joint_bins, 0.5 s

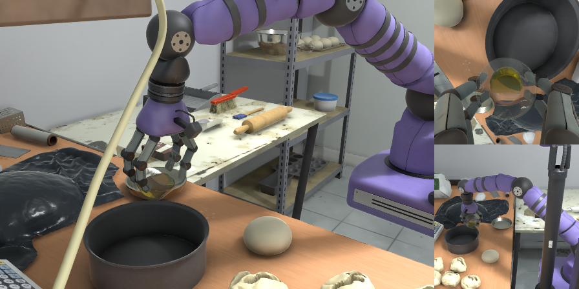R joints -69 49 4 56 -13 71 -13, 313 599 144, 17 1 -99, 3 100 1, 62, tips 19 -40 146, 18 38 146, -18 38 146, -18 -39 146. Torso joints 531. Camera -262 1045 468, 65 -68 -35, -72 -70 1

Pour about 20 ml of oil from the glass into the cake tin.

107 170 116 60 106 150 132 97 128 128 128 128 128 128 128 128 128 128 128 128 128
